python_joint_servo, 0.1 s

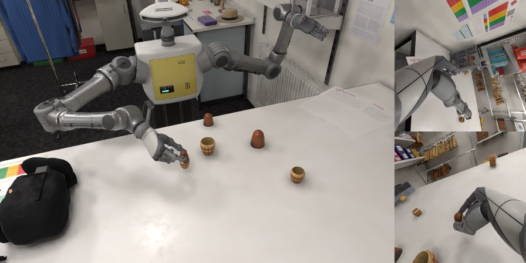R joints 64 65 -48 107 -114 41 -87, 660 -88 1047, 16 81 -56, 98 -19 0, 11, tips 16 32 134, 17 71 135, 7 48 68, -11 46 60. L joints -15 59 95 115 -94 89 -73, 289 602 1271, 92 -39 9, -39 -83 39, 104, tips 9 10 133, 25 -112 135, 6 -113 135, -11 -113 131. Torso joints 630. Base. Camera 1410 -213 1715, -78 19 -60, 27 96 -5
right.servo_j([1.109, 1.138, -0.846, 1.864, -1.985, 0.715, -1.511])
right.gripper.move(0.011)
right.move_thumb(0.016, 0.032, 0.134)
right.move_index(0.017, 0.071, 0.135)
right.move_middle(0.007, 0.048, 0.068)
right.move_ring(-0.011, 0.046, 0.060)
left.servo_j([-0.264, 1.023, 1.655, 2.009, -1.642, 1.551, -1.269])
left.gripper.move(0.104)
left.move_thumb(0.009, 0.010, 0.133)
left.move_index(0.025, -0.112, 0.135)
left.move_middle(0.006, -0.113, 0.135)
left.move_ring(-0.011, -0.113, 0.131)
torso.move(0.630)
base.move(0.000, 0.000, 0.000)

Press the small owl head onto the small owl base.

right.servo_j([1.177, 1.018, -0.869, 1.778, -2.005, 0.746, -1.529])
right.gripper.move(0.000)
right.move_thumb(0.018, 0.052, 0.128)
right.move_index(0.019, 0.052, 0.130)
left.servo_j([-0.264, 1.023, 1.656, 2.009, -1.641, 1.552, -1.269])
